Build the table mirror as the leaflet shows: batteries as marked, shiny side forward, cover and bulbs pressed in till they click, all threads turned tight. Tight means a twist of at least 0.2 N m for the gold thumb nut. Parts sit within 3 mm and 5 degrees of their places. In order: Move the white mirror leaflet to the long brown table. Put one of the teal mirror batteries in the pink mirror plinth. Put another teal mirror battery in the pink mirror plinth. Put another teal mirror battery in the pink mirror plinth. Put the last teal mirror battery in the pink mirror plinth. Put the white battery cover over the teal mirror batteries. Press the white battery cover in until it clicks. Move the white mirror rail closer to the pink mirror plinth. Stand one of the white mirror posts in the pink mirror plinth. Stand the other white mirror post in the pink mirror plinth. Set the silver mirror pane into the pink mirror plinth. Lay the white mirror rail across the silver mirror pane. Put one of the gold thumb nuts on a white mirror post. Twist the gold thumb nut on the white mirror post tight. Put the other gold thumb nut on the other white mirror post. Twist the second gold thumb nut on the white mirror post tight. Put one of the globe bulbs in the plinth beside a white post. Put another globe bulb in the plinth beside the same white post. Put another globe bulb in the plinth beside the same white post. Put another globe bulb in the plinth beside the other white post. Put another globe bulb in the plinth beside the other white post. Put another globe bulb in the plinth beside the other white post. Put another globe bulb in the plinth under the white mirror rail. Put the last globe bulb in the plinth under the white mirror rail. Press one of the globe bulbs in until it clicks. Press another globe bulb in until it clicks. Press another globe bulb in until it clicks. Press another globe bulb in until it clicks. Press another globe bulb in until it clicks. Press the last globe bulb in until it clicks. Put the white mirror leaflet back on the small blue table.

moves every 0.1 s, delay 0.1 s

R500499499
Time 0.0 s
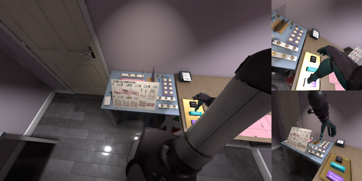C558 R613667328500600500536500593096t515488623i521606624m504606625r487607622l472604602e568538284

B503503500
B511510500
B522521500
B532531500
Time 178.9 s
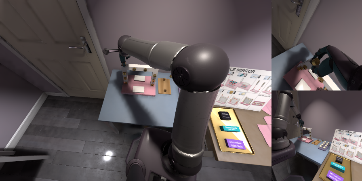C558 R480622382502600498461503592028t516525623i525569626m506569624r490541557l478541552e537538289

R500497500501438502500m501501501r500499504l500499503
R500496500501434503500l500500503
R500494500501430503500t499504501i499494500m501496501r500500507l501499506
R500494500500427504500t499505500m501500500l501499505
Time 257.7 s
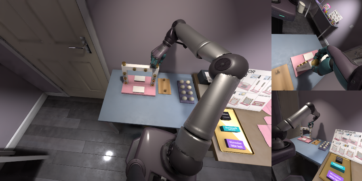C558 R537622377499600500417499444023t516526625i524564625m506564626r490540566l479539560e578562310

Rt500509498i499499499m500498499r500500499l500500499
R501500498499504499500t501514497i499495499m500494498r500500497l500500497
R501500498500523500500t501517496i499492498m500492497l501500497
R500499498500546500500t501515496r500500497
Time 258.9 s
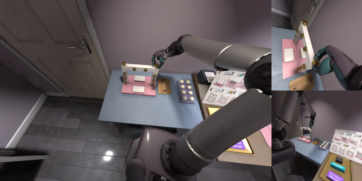C558 R537622378500600499446501584019t514529624i524563625m507564625r491541557l479540552e565534276

R500500498501548500500t504515496i499493498m499490497r499501499l500501499
R500500498501545500500
R499499498501543500500
R499499498501543499500i498492498r500502499l500501499
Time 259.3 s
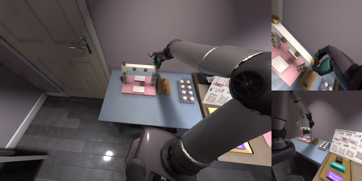C558 R537622378499600499496501600019t515529624i524563625m506563625r490541557l479541551e550531271

R499499498501539499500t503511497i499494498m500493497r500501499
R499499498501516499500t501504499i500498499m500498499r499500500l501500500
R500500498500490499500t500499500i500501500m500501500r500499501l500499501
R500500498500470500500t500497500i500503500m500503500
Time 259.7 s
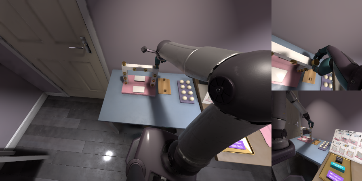C558 R537622377500600500521500598021t515529624i524565625m506564626r490542556l478541551e544530271

R500500498500461500500t500495500i500505500m500504500
R500499499500459500500t500494500i500506500m500507500r500498503l500500502
R501498499501458500500t500496500m500506499r500499506l501499505
R501498500501455500500i499502500m500503499
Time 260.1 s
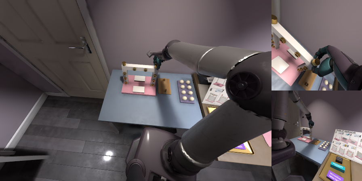C558 R537622377501600499477501597033t515523624i524571625m506571626r490540560l478540554e554531272

R501498500501447501500r500500503l500500503
R501497500501438501500m500499500r500500502l500500502
R501497499500431502500i500497500r500500502
R500497497500428502500r500500502l500500502
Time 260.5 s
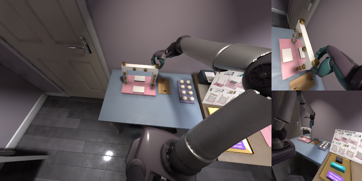C558 R537622377501600500423501563035t515522624i523574626m506571625r490540564l478540558e571538281

R500498498500427502500r500500502
R502500499500426501500t500504500i500494500m500496500l501499502
R502501500500426500500r500500501l501499501
R502501499499434500500t500504500i500494500m500496500
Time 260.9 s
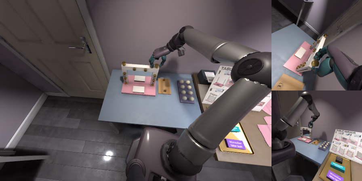C558 R537621377499600501401500485027t515525624i523566626m506568625r490540566l479539560e581553300

R501501499499473499500t500504500i500494500m500496500
R501501498499518499500t500504500i500494500m500496500
R501500497499552499500t500499500i500499499m500496500
R501499497499568500500i500500499m500496500
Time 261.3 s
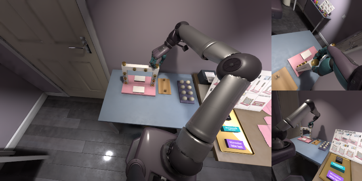C558 R537622377500600500402500480022t514527625i524563626m506564625r490540566l479539560e581554301

R501500498500573500500t501502500i500497499m500501500
R501500499500574500500t501509498i500494499m500498499r500500499l500500499
R502501498500572500500t502515497i499491499m500495498r500500497l500500497
R502501498501570500500t502517496i498491498m500492497l501500497
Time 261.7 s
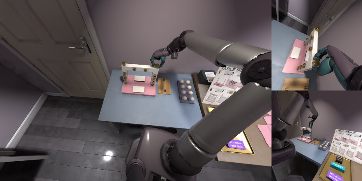C558 R537622377500600499419501558019t514528624i524561625m506564625r490540565l479539558e573539283

R502500498501562500500i498491497r500500497
R502500498501554499500i498490497m500491497r500500497l501501498
R502500498501548500500l500500498
R501500498501545499500t503514496r500500497l500500498
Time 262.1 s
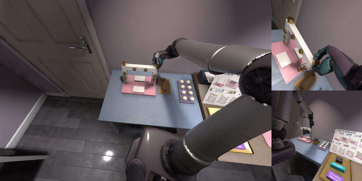C558 R537622377500600499471501596018t514529624i524561626m507564625r490540561l479540555e557532273

R501500498501544499500r500500497l500500498
R501500498500543499500
R501500498501539499500t502511497i498492497m499493497l500500499
R501500498501517499500t501503499i499497499m500498499r500500501
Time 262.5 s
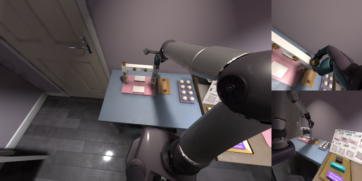C558 R537622377499600500519501598018t514529624i525561626m507564625r490540559l479540553e544531271

R501500497500491499500t500499500i500501500m500501500l500500501
R502500497500471500500t500497500i500503500m500503500
R502500498500462500500t500495500i500505500m500505500
R501500499500458500500t500493500i500509499m500507500r500500502l500500502
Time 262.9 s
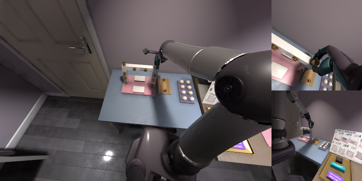C558 R537622377500600499500501600025t514526624i525566626m506568625r491540560l479540554e548530271

R501499499501457500500t501496500i499508499l501499503
R501498500501454500500i499505499m500501500r500500502
R501498500501447501500i499500500r500500502l501499502
R500497500501439501500i500498500r500500502l500500502
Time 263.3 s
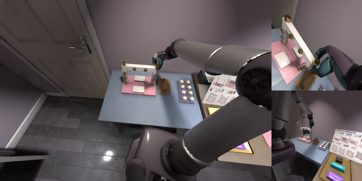C558 R537623377501600499451501587035t515522624i524574625m506572625r491540562l479539557e562533276

R500497500501432502500i500497500r500500502
R499497498500428502500i501494499r500500502
R499498496500425502500i501492499l500500501
R500500496499425501500t500504500m500495500r499501502l500500501
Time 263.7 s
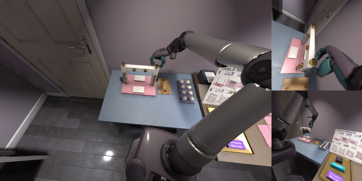C558 R537621378500600501404500528035t515522624i522574625m506571625r491539565l479539559e578545289

R501502496499425500500i502495500
R502503496499429499500t500504500i502496500m500495500
R502504496498449499500t500504500i502497500m500495500
R502503496498471499500i502498501m500495500
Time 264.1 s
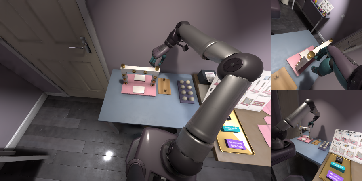C558 R537621378499600501412499452023t515527624i522565624m506565625r490540566l479539559e579560308

Rt500503500i502499501m500495500
Rt500504500i502499501m500494500
R501501496t500504500i501498501m500495500
Rt500504500m500494500
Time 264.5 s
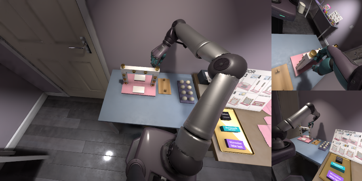C558 R537621378499600500417499444012t515531624i523559624m506558626r490540566l479539559e578562310

Rt500504500i501498501m500494500
Rt500504500i501497501m500494500
Rt500504500i501497500
Rt500495500i502507500m500510499
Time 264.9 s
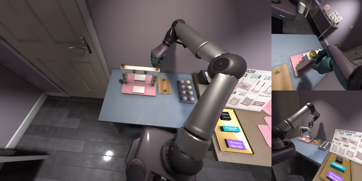C558 R537622378499600500417499444003t515536624i522556626m506551626r490540566l479539559e578562310

Rt500487500i501515500m500520500
R503500497t500487500i501517500m500517500
R501500497i501521499m500510500
Ri502520500
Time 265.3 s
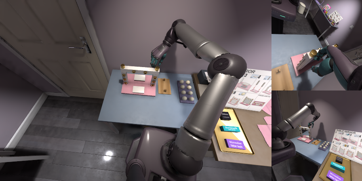C558 R538622378499600500417499444028t515524624i522564623m506570625r490540566l479539559e577562310

R498501496i503519501
R498502496m500501500
hold
Ri503513502
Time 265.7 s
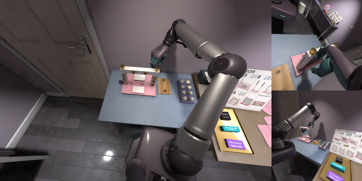C558 R537622378499600500417499444034t515522624i523572623m507571625r490540566l479539559e577562310

R499502497
Ri503512502
Ri503510502
Ri503509502
Ri502508502
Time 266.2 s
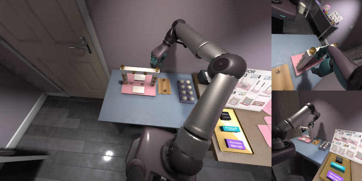C558 R537622378499600500417499444035t515522624i524575625m507571625r490540566l479539559e577563310

R499501496t500505500i500498501m500495500
R499499494i500495500
R500498494i500493499m500495500
Rt500504500i501494500m500495500
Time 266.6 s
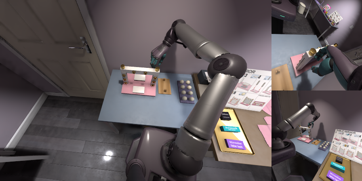C558 R537621377499600500417499444024t515527624i522565625m507567625r490540566l479539559e578562310

Rt500504500i501497501m500495500
Ri502499501m500495500
R501500496500502499500t500504500i502498501m500495500
R501500496500505499500t500504500i502498501m500495500
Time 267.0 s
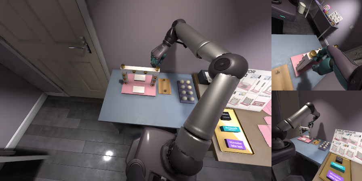C558 R537621377499600500417499445013t515531624i523558625m507561625r490540566l479539559e578562309

R502500496499510499500t500504500i501498501m500495500
R503500497499515499500t499505500i501497501m500495500
R503500497499519499500t499505500i501496500m500495500
R502500496500522499500t500505500i501496500m500495500
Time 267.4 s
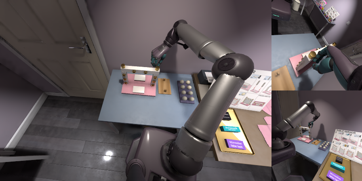C558 R537621377499600500410499457002t515536624i523553625m507554625r490540566l479539559e579559306

R502500496500524499500t500505500m500496500
R502500496500524500500t500505500
R502500497500524500500t500504499i500499500m500498499
R501500497499523500500t502514495i499495498m499493496r500500498l500501498
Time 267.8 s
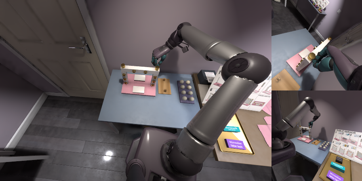C558 R537621377499600501401499483000t515540625i523550625m507551626r490540566l479539559e581553300

R500500497499522500500t501507497i500498499m499497498r500500497l501500497
R500499496499520500500t501504498i500499500m500498499l501500497
R500499496500519499500t501504499r500500497l501500498
R499499496500517499500r500500497l500501498
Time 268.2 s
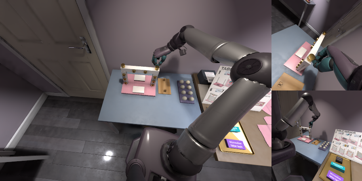C558 R537621377499600500400499507000t514540624i523548625m506550625r490540563l479539556e581549294

R499500497500516499500r500501498
R499500497500514500500
R499500497499511500500t501505498i501501500r500501499
hold
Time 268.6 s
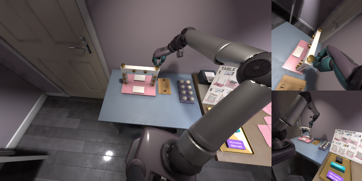C558 R538621377500600501403499523000t514540625i523547624m507550625r490541561l479540555e579545290

Rm499498499
Rm499499500
Rt500504499
hold
hold
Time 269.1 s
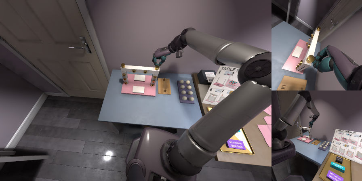C558 R538621377500600501403500526000t514540624i523548624m506550625r490541561l479540555e579545289

R498499496t501502499i501504501m500501500r500500501
Rt501494500i503512502m501509500r500500502l500500502
Rt500485500i503519502m501514500r500498503l500499504
R498499496500497500500t500482500i501521501m500520500r500498503
R498500496500484500500t500487500i501520501r500499503
R498502496499468500500i500517500m500508500l501500501
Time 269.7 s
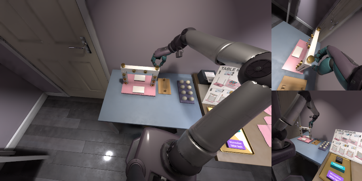C558 R538621377500600501403499524024t514525624i523563624m506567625r490539564l478539559e579546290

R498503497499456500500t501499500i500514500
R498504496499450500500r500501501
R498504496499449499500i501510501
R499505495499451499500i503508502
